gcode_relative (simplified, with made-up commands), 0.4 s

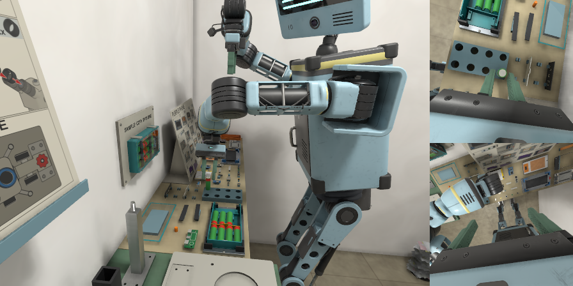R 364 21 446, 0 0 -100, 0 -100 0, 110. L 422 143 64, -1 49 -87, 100 4 1, 27. Base. Camera 299 941 458, 12 -94 -31, -99 -14 3

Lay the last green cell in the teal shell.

T2 G91 G1 X0.0 Y0.0 Z0.0 A0.0 B0.0 C0.0 S0.0
